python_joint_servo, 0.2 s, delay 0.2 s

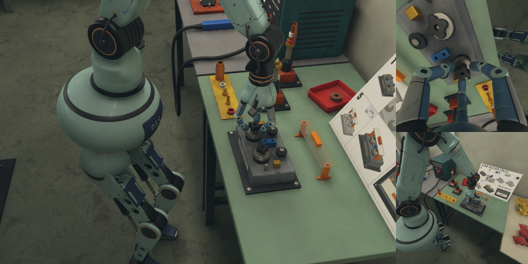R joints 8 17 119 2 37 -161, 401 -62 95, 1 0 -100, -88 48 -1, 34, tips 0 -24 146, 22 12 147, -22 13 146. Torso joints 287. Base. Camera 505 -887 828, -23 70 -68, 95 31 0
arm.servo_j([0.147, 0.298, 2.073, 0.026, 0.641, -2.807])
arm.gripper.move(0.034)
arm.move_thumb(0.000, -0.024, 0.146)
arm.move_index(0.022, 0.012, 0.147)
arm.move_middle(-0.022, 0.013, 0.146)
torso.move(0.287)
base.move(0.000, 0.000, 0.000)

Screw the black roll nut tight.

arm.servo_j([0.147, 0.298, 2.073, 0.026, 0.641, -2.751])
arm.gripper.move(0.025)
arm.move_thumb(0.000, -0.022, 0.146)
arm.move_index(0.016, 0.010, 0.147)
arm.move_middle(-0.017, 0.010, 0.146)
